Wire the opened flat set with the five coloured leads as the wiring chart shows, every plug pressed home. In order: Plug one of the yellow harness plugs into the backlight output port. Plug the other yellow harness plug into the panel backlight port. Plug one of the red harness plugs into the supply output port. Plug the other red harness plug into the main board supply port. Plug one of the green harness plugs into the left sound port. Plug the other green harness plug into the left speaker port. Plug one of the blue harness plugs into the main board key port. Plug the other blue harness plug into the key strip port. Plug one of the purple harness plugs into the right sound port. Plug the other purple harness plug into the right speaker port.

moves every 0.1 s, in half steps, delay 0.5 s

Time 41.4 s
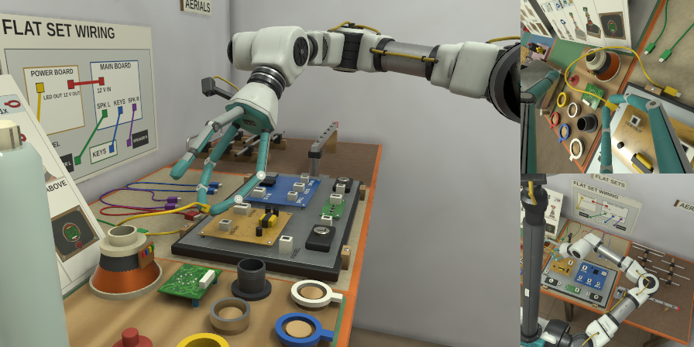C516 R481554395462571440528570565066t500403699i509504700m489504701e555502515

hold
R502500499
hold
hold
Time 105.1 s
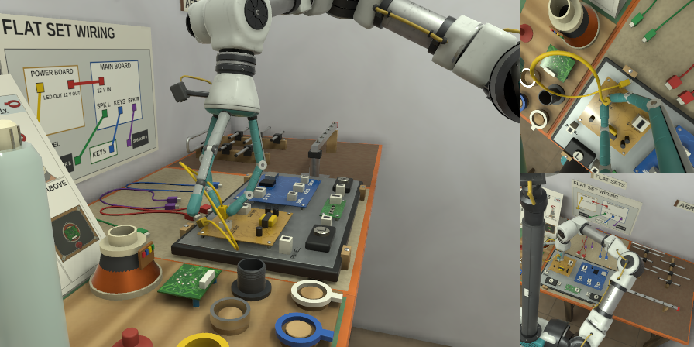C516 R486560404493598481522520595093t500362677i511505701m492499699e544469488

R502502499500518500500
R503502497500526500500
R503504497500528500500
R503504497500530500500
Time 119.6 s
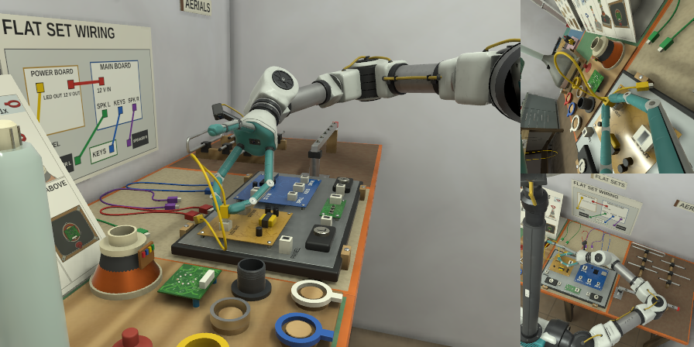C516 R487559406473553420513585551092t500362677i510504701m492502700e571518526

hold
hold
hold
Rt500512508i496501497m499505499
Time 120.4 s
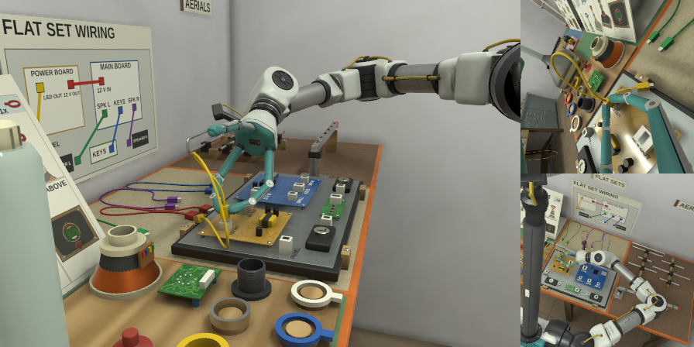C516 R487559405473553420513585551091t500362677i510504701m493502700e570518526

Rt500515507i491501501m512502500
Rt500511504m510501500
Rt500508502i492499501
Rt500506501i493499500
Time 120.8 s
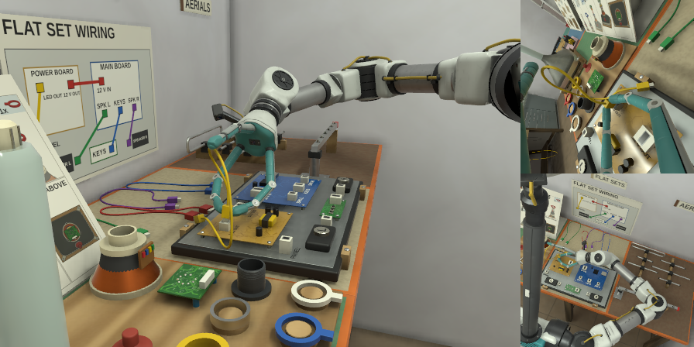C516 R487559405473553420513585551085t500378688i509505698m487507699e570518526

R499502496500500500500
hold
R499500496
hold
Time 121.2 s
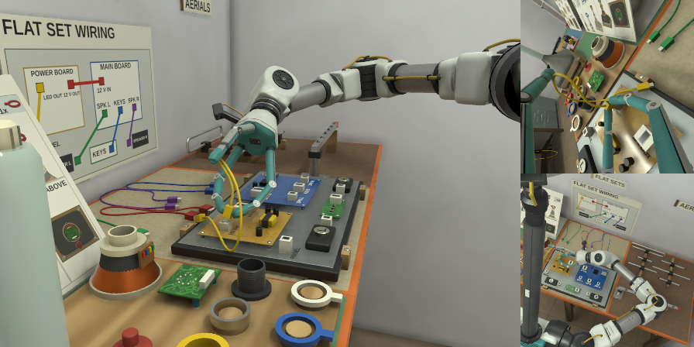C516 R487559405473553420513585551072t500398697i507505700m486510702e570518526

hold
hold
hold
hold
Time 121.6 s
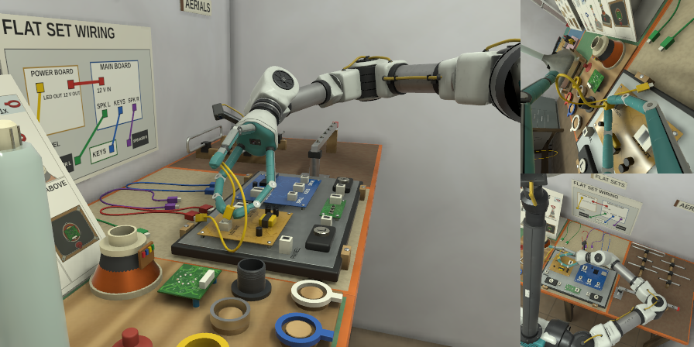C516 R487559405473553420513585551067t500404698i506503701m486510702e570518526

hold
hold
hold
hold
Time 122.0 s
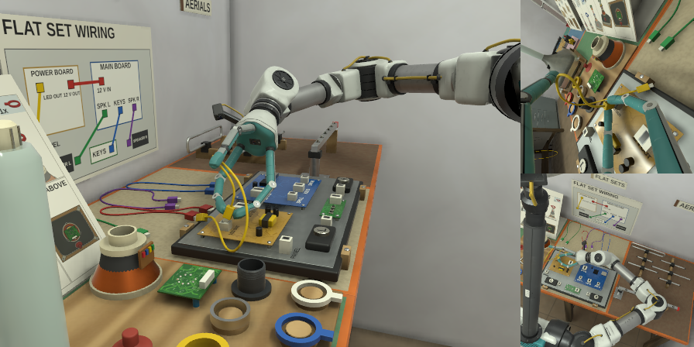C516 R487559405473553420513585551067t500404698i506503701m486510702e570518526

hold
hold
hold
hold
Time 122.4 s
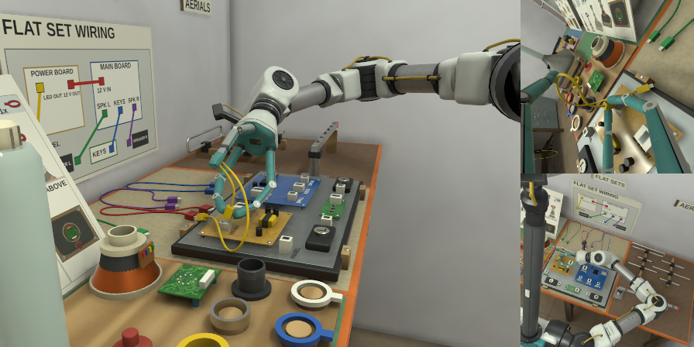C516 R487559405473553420513585551067t500404698i506503701m486510702e570518526

R499498498
R497484497
R494468500503502497500
R480456507508510486500
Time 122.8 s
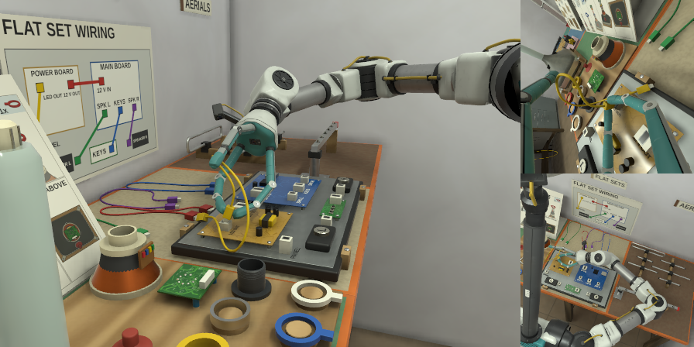C516 R487559405473553420513585551067t500404698i506503701m486510702e570518526

R467454514516518471500
R458462518522524462500
R453474521525530459500
R453482521527532459500
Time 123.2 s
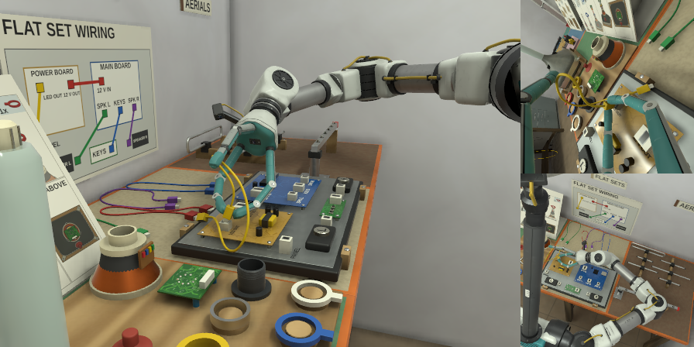C516 R487559405473553420514585551068t500404698i506504701m486510702e570518526

R455488521526534461500
R455490521528536462500
R458494520528538464500
R458496518529538466500
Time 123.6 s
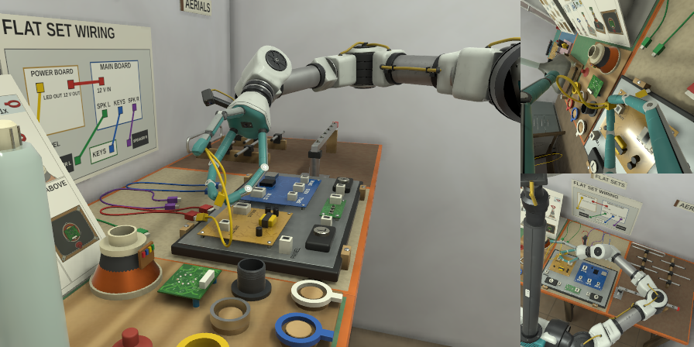C516 R483553408474561425527579555069t500404698i507504702m488514702e566507524

R458498518529540466500
R459502516531540469500e456432423
R459504516530542471500
R461510515531542475500
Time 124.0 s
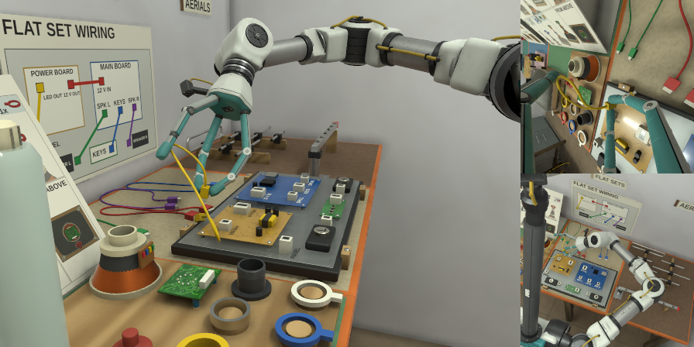C516 R476552412477576439553563557069t500404698i507504702m488514702e559493516

R461514515531544477500
R464524513532544479500
R466532510532546479500
R474542506534546482500
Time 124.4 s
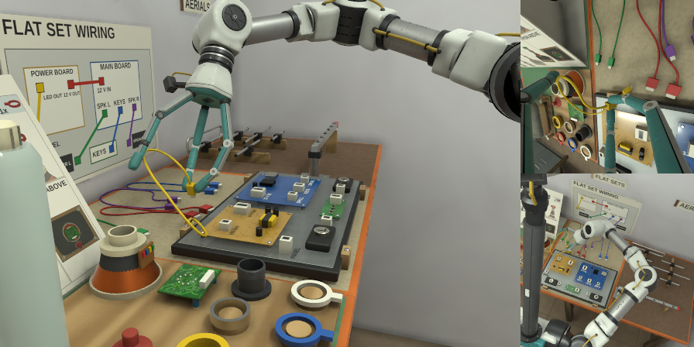C516 R469553417482588455574542552069t500404698i507504702m488514702e551482505

R481550503533544484500
R488556499528536489500
R494556499520526493500
R499542498
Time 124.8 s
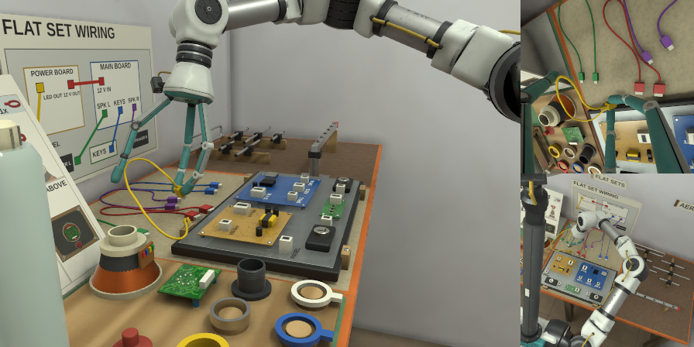C516 R463556420487596474590523538069t500404698i507504702m488514702e545474492

hold
hold
hold
hold
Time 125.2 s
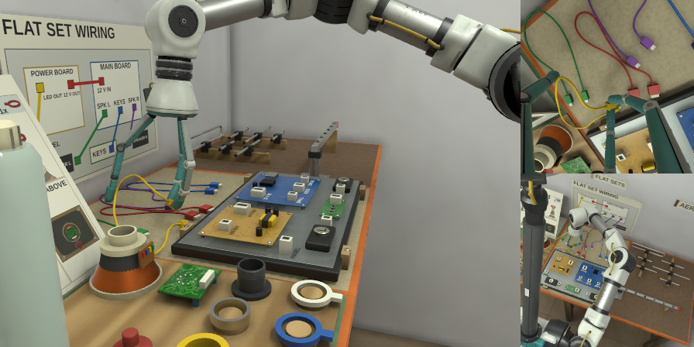C516 R460564423492599493598509518069t500404698i507504702m488514702e538472478

hold
hold
hold
R500498500
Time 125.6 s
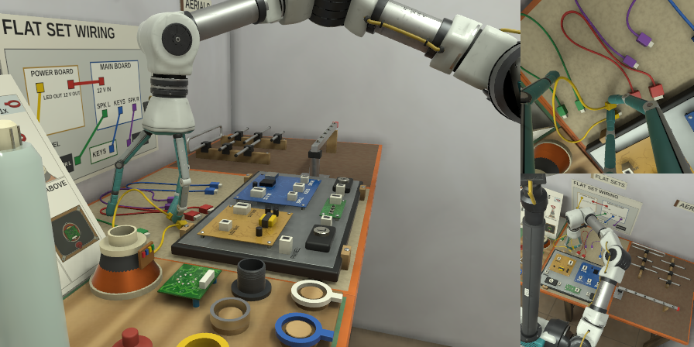C516 R459569423494600499599506513069t500404698i507504702m488514702e535473474

hold
hold
hold
hold
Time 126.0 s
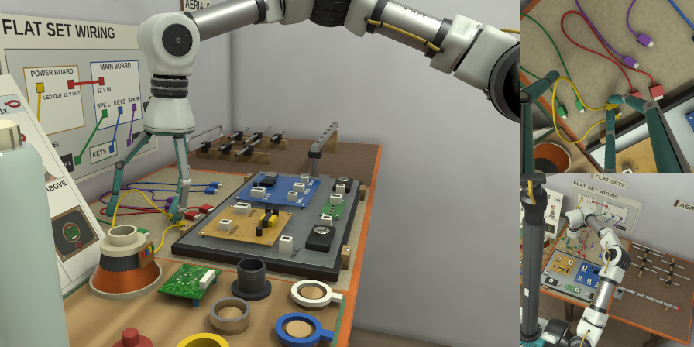C516 R459570423494600499599507513069t500404698i507504702m488514702e535473474

R487496503
R472496505
R461498506
R463502507
